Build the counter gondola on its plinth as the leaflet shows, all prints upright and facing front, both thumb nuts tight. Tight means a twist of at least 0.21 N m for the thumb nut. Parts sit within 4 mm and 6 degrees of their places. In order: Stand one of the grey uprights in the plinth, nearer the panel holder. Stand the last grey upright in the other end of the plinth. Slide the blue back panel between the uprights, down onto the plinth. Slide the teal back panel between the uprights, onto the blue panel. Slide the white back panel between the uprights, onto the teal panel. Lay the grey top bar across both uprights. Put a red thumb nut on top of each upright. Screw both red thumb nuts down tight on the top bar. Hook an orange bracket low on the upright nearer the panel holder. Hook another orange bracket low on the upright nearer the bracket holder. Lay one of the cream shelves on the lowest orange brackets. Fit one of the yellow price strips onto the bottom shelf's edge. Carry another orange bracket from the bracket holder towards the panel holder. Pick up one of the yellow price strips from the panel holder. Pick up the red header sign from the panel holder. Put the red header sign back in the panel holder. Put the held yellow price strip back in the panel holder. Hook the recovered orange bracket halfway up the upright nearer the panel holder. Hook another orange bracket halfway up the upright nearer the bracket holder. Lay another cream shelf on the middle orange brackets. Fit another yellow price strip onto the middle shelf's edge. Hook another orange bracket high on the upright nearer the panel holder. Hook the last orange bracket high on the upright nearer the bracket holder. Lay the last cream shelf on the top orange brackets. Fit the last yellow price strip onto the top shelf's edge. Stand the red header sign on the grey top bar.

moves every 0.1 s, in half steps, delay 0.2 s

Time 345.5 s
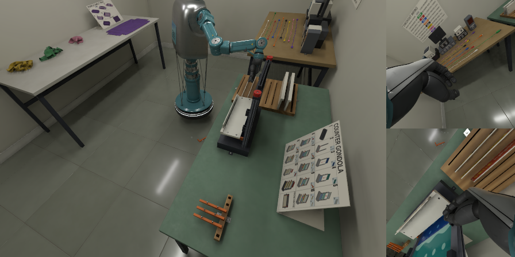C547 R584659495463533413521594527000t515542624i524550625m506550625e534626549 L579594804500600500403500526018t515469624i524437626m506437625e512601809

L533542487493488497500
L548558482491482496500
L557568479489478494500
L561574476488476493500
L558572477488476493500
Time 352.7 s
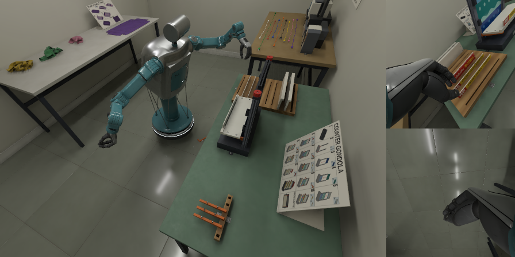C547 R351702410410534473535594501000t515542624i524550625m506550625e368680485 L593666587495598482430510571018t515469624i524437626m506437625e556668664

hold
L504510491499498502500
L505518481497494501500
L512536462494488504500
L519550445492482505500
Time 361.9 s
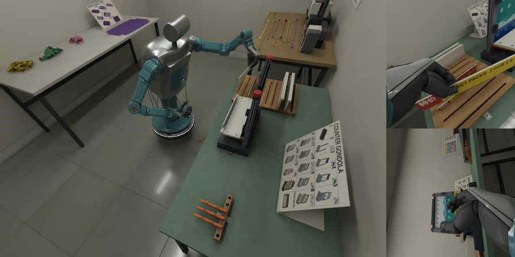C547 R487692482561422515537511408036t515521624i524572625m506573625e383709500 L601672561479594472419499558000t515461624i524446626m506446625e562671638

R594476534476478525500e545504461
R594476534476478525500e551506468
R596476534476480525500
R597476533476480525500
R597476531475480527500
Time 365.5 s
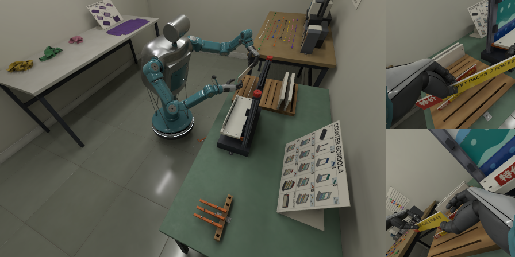C547 R571677522561501579579504439036t515521624i524572625m506573625e457708495 L601672561479594472419499558000t514461624i524446626m506446625e562671638

R531500537
R531500537
R526500533
R522500528
R516500519
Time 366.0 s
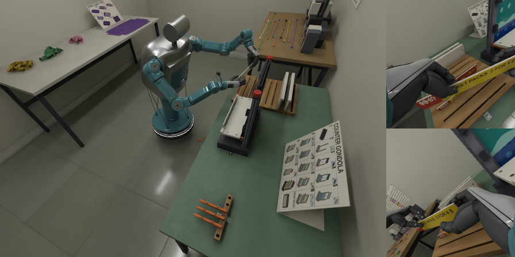C547 R579677533561500579579504439036t515521624i524572625m506573625e464707503 L601672561479594472419499558000t514461624i524446626m506446625e562671638

R511500515
R510500512
R509502510e506494500
hold
R500500500
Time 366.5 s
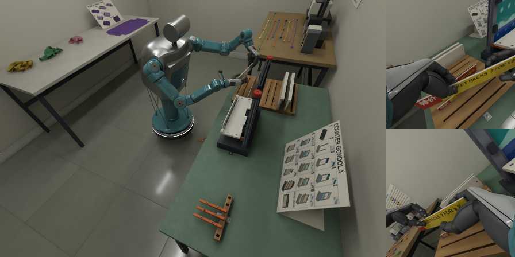C547 R582677537561501579579504439036t515521624i524572625m506573625e467706506 L601672561479594472419499558000t514461624i524446626m506446625e562671638

hold
hold
R501500503
hold
R501500503
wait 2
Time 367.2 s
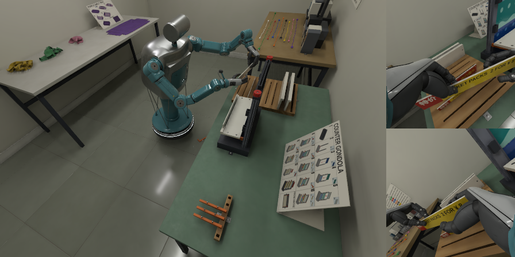C547 R582677537561501579579504439036t515521624i524572625m506573625e468706506 L601672561479594472419499558000t514461624i524446626m506446625e562671638

hold
R502500501
hold
R501498503
hold
R500500500
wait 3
R502500501
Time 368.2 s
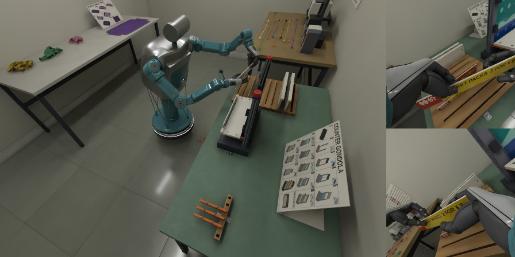C547 R583677538561501579579504439036t515521624i524572625m506573625e468705506 L601672561479594472419499558000t514461624i524446626m506446625e562671638

R501500503e500496494
Re501496492
hold
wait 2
R502500501
hold
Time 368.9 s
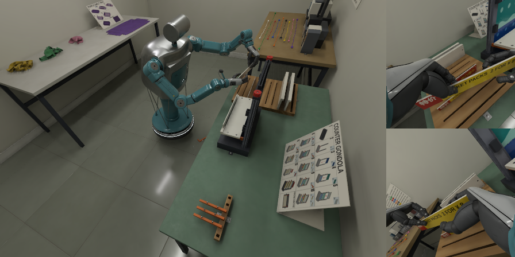C547 R583677538561501579579504439036t515521624i524572625m506573625e468705505 L601672561479594472419499558000t514461624i524446626m506446625e562672638

R501500503
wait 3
Rt500505500i500496500m500495500
hold
Ri500495500m500495500
Rt500504500i500495500m500495500
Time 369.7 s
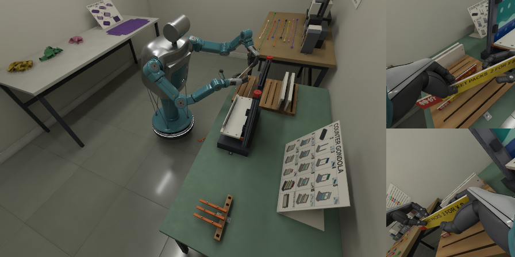C547 R583677538561501579579504439030t515524624i524569625m506569625e468705506 L601672561479594472419499558000t514461624i524446626m506446625e562671638

Ri500495500m500495500
Rt500504500i500495500m500495500
Rt500504500i500495500m500495500
Rt500504500i500495500m500495500
Rt500504500i500495500m500495500
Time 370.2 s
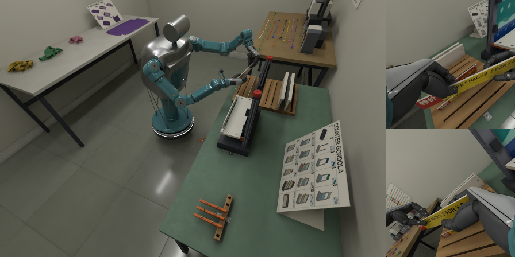C547 R583677538561501579579504439017t515530624i524562625m506562625e468705506 L601672561479594472419499558000t514461624i524446626m506446625e562671638

Rt500504500i500495500m500495500
Rt500504500i500495500m500495500
Rt500504500i500495500m500495500
Rt500504500i500495500m500495500
Rt500501500i500497500m500498500
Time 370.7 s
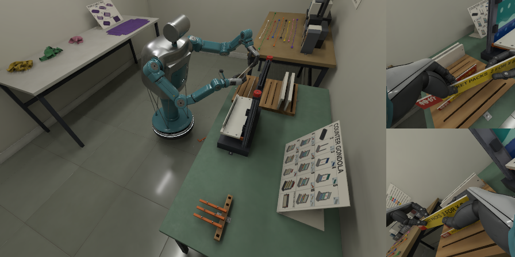C547 R583677538561501579579504439004t515535624i524554626m506554626e468705506 L601672561479594472419499558000t514461624i524446626m506446625e562671638

Rt500507498i499497498m500497498
Rt501514495i498495497m500495496 Lt502486495m500506497
Rt502519492i498493496m499493495
Rt502517493i498492497
Rt502517494i498491497m499491496
